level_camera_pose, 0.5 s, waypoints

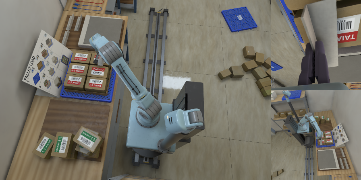R -232 1218 779, 4 100 2, -99 4 12, 2. Base. Camera 1391, 0 92 39, 100 0 0
R442804445504600502401504512002 B500500500

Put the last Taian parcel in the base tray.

R407805441503600503401502512000
